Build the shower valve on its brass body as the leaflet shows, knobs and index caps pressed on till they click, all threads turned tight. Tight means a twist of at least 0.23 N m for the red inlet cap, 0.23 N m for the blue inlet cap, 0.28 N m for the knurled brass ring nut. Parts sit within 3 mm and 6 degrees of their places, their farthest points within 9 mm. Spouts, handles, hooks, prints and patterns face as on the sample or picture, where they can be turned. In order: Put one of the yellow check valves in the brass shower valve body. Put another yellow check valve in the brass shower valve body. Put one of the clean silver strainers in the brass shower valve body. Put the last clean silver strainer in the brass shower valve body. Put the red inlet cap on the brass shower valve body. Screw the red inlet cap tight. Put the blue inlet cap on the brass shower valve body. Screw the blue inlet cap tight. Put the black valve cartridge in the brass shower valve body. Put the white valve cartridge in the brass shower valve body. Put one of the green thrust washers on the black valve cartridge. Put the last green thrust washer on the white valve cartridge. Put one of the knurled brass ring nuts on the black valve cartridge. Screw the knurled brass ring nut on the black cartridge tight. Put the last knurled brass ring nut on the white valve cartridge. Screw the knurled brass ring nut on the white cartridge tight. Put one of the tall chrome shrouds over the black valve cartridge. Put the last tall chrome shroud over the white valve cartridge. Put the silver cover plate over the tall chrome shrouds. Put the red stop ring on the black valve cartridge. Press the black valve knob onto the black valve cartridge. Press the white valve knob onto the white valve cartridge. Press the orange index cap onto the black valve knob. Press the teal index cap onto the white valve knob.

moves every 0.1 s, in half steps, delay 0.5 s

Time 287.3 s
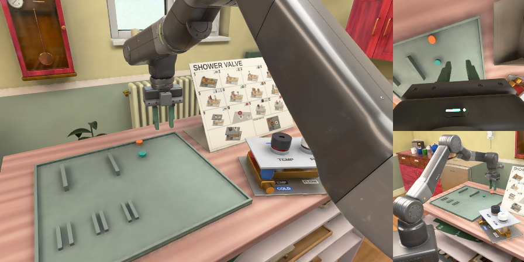C527 R475586420500600500593500537035e511490343

R497516501
hold
R503500499
hold
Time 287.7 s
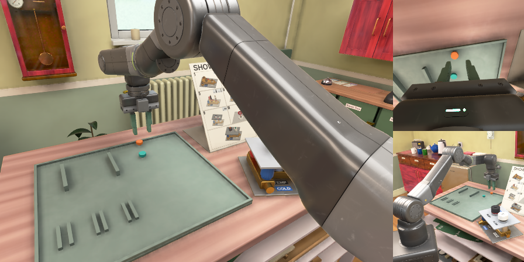C527 R457594424500600500588500548035e501507347

hold
hold
R504500498
hold
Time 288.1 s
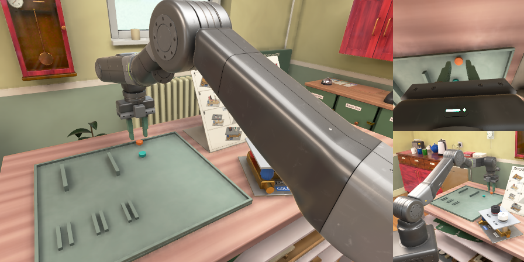C527 R455598425500600500586500552035e499511348

R504498498
hold
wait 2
R501514498
R501526498
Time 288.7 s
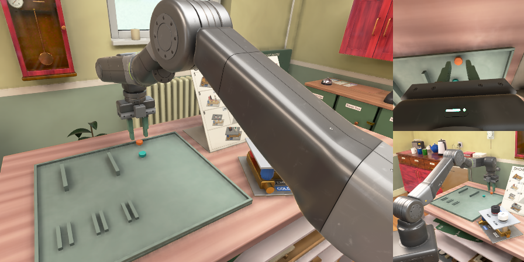C527 R455598425500600500586500552035e499511348

R501528498
R502518497
R502508497
hold
hold
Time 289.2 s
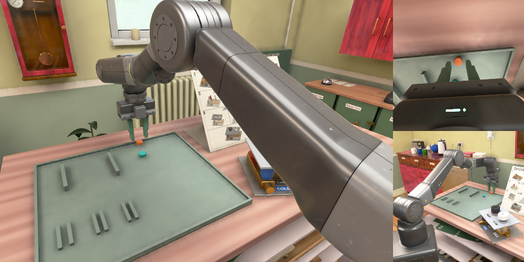C527 R455599425500600500586500552035e499511348

R503500499500500500465
hold
hold
hold
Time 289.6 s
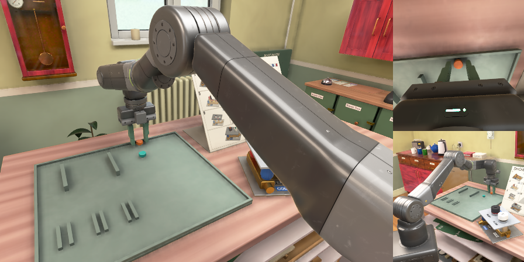C527 R455603425500600500586500552035e499513349

hold
hold
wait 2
R508478496
R520458492
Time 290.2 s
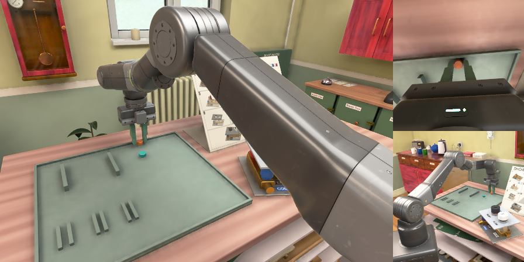C527 R455603425500600500586500552022e499513349

R544448484
R570456474
R589458468
R600464466
R603468465
R603468465
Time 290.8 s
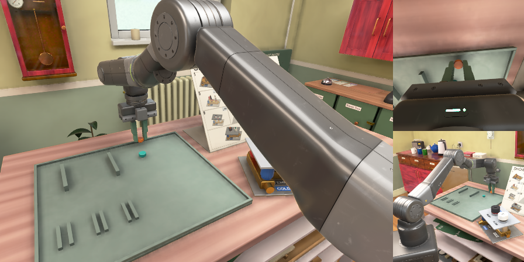C527 R457598424500600500586500552021e500509348

R603468465
R604468463
R604470463
R603470465
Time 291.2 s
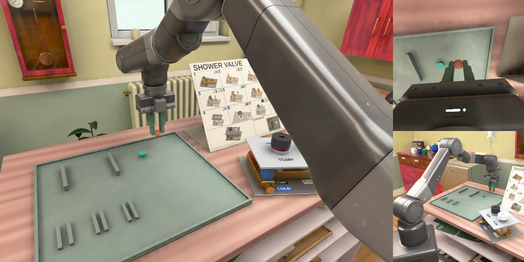C527 R474589419500600501586500552021e511490343

R603470465498502499500
R603470465
R604470463
R604468463500500500500
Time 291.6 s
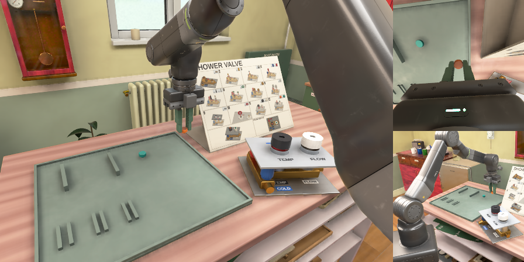C527 R496583411500600500586500552021e523475337

R603470465
R603472465
R604476463
R601480464
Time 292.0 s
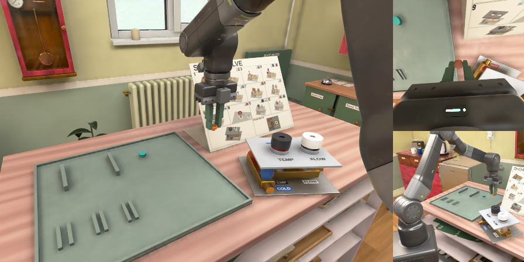C527 R515577405500600500586500551021e536465330

R588498469
R569514476
R539526485
R516528494
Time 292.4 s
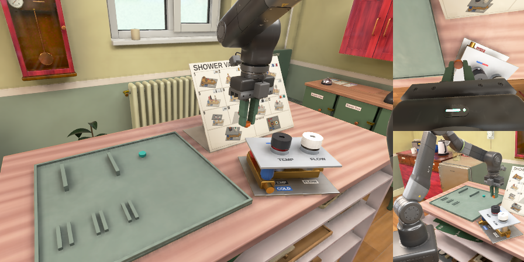C527 R540570397499600500586501551021e548457322

R504518498
hold
R499502497
hold
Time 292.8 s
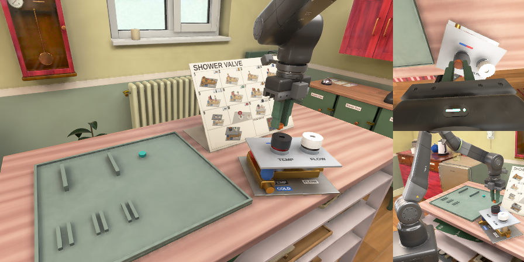C527 R559568390499600500586501551021e556453317

hold
hold
hold
R498502499
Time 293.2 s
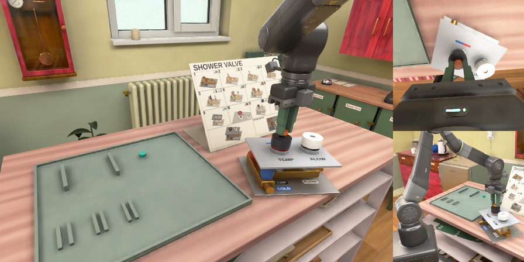C527 R561572390500600500586500551021e556454319

hold
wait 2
R499502497
R499506497
R501510498
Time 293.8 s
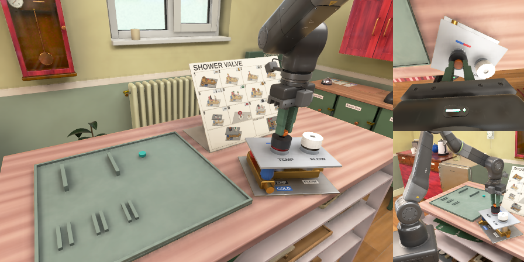C527 R560572390500600500586500551021e556454319

R501512498
R501516498
R499518497
R501522498
R501528498
R501530498
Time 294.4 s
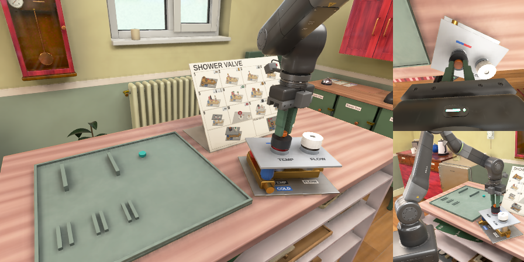C527 R560573390500600500586500551021e556455320

R501534498
R501536498
R501538498
hold
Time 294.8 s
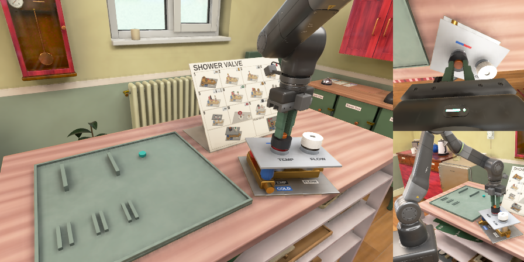C527 R560575390500600500586500551021e556455321

hold
hold
hold
R501522498
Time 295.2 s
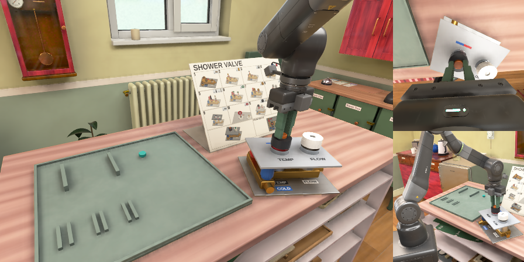C527 R560575390500600501586500551021e556455321

R501510498
R501504498
R501500498500500500510
hold
hold
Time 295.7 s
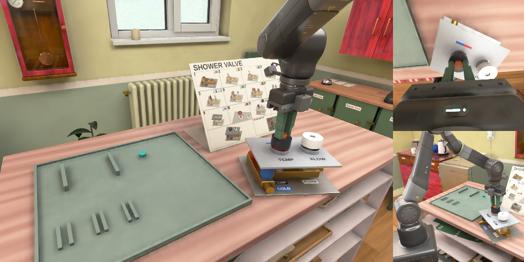C527 R560575390500600501586500551021e556455321

hold
hold
hold
R499498497
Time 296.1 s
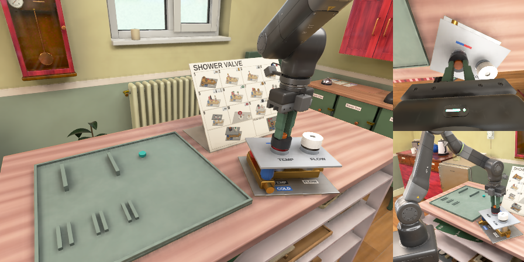C527 R560575390499600500586500551021e556455320

R494480498
R483464501
R453472505
R423492511500500500504
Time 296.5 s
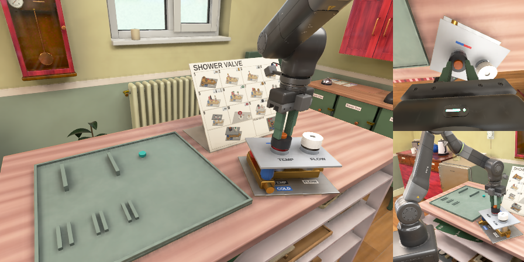C527 R560575390500600500586500551031e556455320

R402510517
R395520517
R394524516
R394526516
